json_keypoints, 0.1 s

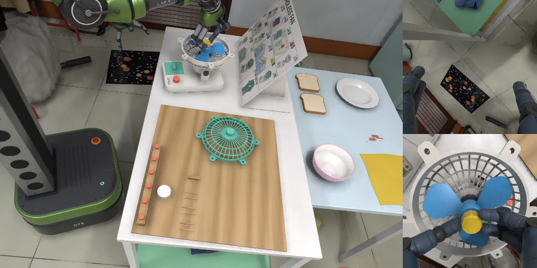R 628 -69 961, -3 0 -100, -90 -44 3, 22, tips 0 -20 129, 12 19 130, -12 21 131. L 420 307 749, 37 11 -92, -89 -25 -39, 126, tips 0 75 145, 12 -74 147, -12 -74 147. Base. Camera 258 -885 1578, 28 55 -79, 94 -32 11
{"right": {"points": [631.5, -68.3, 1080.8, 646.7, -59.4, 960.2, 608.6, -78.0, 961.5], "thumb": [0.0, -19.8, 128.6], "index": [11.5, 19.0, 130.1], "middle": [-11.5, 20.5, 130.8]}, "left": {"points": [375.3, 294.4, 860.1, 354.9, 289.0, 721.2, 484.7, 325.2, 777.5], "thumb": [0.0, 75.1, 145.5], "index": [11.5, -74.0, 146.6], "middle": [-11.5, -74.0, 146.6]}, "base": [0.0, 0.0, 0.000]}

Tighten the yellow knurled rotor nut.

{"right": {"points": [630.6, -66.8, 1080.0, 650.9, -56.6, 959.1, 602.5, -80.2, 961.0], "thumb": [0.0, -26.8, 128.6], "index": [11.5, 26.0, 130.1], "middle": [-11.5, 27.5, 130.8]}, "left": {"points": [375.3, 294.4, 860.0, 354.9, 289.3, 721.1, 484.7, 325.4, 777.5], "index": [11.5, -74.1, 146.5], "middle": [-11.5, -74.1, 146.5]}, "base": [0.0, -0.1, 0.000]}
